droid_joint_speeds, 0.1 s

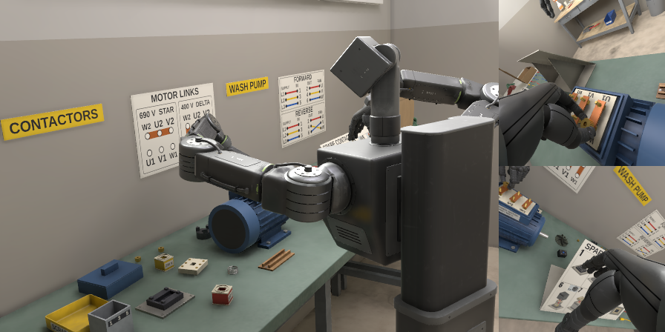R joints 170 74 -133 134 -83 81 -124, 382 -266 302, 0 0 -100, 100 0 0, 81, tips 13 -10 103, 18 89 104, 3 90 105, -11 90 102, -24 88 86. L joints 99 23 -92 61 130 -78 -64, 579 52 199, 0 -1 -100, 18 98 -1, 5, tips 15 -27 104, 13 -52 105, 5 -38 53, -9 -35 47, -19 -35 43. Torso joints 640. Base. Camera -686 822 599, 82 -52 -23, -55 -84 -7

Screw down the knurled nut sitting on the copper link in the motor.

[0.00, 0.00, 0.00, 0.00, 0.00, 0.00, 0.00, 0.00, 0.000, 0.000, 0.000, 0.000, 0.000, 0.000, 0.000, 0.000, 0.000, 0.000, 0.000, 0.000, 0.000, 0.000, 0.000, 0.00, -0.01, 0.00, -0.01, 0.00, 0.00, -0.01, 1.00, 0.006, 0.022, 0.000, -0.010, -0.020, 0.000, 0.000, 0.000, 0.000, 0.000, 0.000, 0.000, 0.000, 0.000, 0.000, 0.000, 0.000, 0.000, 0.00]
